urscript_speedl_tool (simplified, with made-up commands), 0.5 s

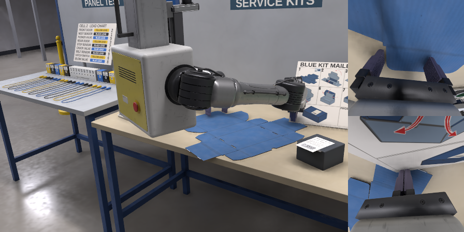R 518 580 1516, 14 96 24, 86 1 -51, 0. L 181 599 1719, -6 100 -4, -87 -7 -48, 94. Base. Camera 1416, -2 33 94, 100 7 0

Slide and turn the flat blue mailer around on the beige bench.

right: speedl(in_tool([0.000, 0.000, 0.000, 0.00, 0.00, 0.00]), a=5)
right: rq_move(241)
left: speedl(in_tool([0.009, 0.029, 0.005, 0.00, 0.00, -0.05]), a=5)
left: rq_move(0)
set_base([0.000, 0.000, 0.000])
